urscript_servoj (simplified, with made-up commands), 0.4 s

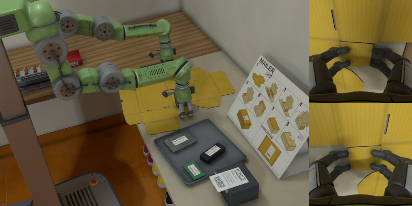R joints 4 6 63 19 39 -104 -48, 578 -207 0, 3 11 -99, 25 96 12, 47, tips 18 -32 130, 18 31 131, -18 31 131, -18 -32 130. L joints -5 54 0 28 37 -99 -70, 664 114 1, -2 -12 -99, 25 96 -12, 47, tips 18 32 130, 18 -32 131, -18 -32 131, -18 32 130. Torso joints 711. Base. Camera -62 -1528 1134, 29 75 -59, 90 -42 -10
right: servoj([0.0757, 0.0994, 1.0934, 0.3331, 0.6831, -1.8139, -0.8313])
right: rq_move(160)
right: set_thumb([0.018, -0.032, 0.130])
right: set_index([0.018, 0.031, 0.131])
right: set_middle([-0.018, 0.031, 0.131])
right: set_ring([-0.018, -0.032, 0.130])
left: servoj([-0.0923, 0.9441, 0.0051, 0.4824, 0.6533, -1.7360, -1.2131])
left: rq_move(159)
left: set_thumb([0.018, 0.032, 0.130])
left: set_index([0.018, -0.032, 0.131])
left: set_middle([-0.018, -0.032, 0.131])
left: set_ring([-0.018, 0.032, 0.130])
set_torso([0.711])
set_base([0.000, 0.000, 0.0000])

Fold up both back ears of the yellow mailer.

right: servoj([0.0702, 0.0970, 1.1018, 0.3299, 0.6909, -1.8202, -0.8217])
right: set_thumb([0.018, -0.032, 0.131])
right: set_index([0.018, 0.032, 0.131])
right: set_middle([-0.018, 0.032, 0.131])
right: set_ring([-0.018, -0.032, 0.131])
left: servoj([-0.0981, 0.9135, 0.0358, 0.5045, 0.6733, -1.7689, -1.1907])
left: rq_move(158)
left: set_thumb([0.018, 0.032, 0.131])
left: set_ring([-0.018, 0.032, 0.131])
set_base([0.000, 0.000, 0.0002])
